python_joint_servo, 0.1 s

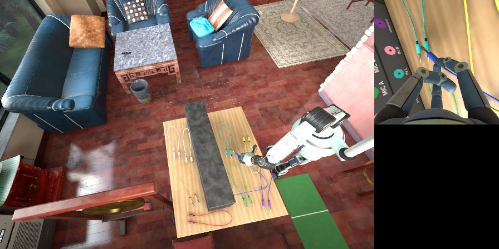R joints -19 43 97 -59 46 -54, 562 44 55, 29 -53 -80, -39 69 -60, 13, tips 0 27 99, 7 4 146, -6 5 146. Torso joints 304. Base. Camera 918 402 1254, -2 -51 -86, -98 20 -9
arm.servo_j([-0.337, 0.743, 1.685, -1.030, 0.811, -0.938])
arm.gripper.move(0.013)
arm.move_thumb(0.000, 0.027, 0.099)
arm.move_index(0.007, 0.004, 0.146)
arm.move_middle(-0.006, 0.005, 0.146)
torso.move(0.304)
base.move(0.000, 0.000, 0.000)

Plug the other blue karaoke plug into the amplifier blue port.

arm.servo_j([-0.341, 0.735, 1.689, -1.039, 0.806, -0.943])
arm.gripper.move(0.017)
arm.move_index(-0.010, 0.003, 0.136)
arm.move_middle(0.011, 0.003, 0.136)
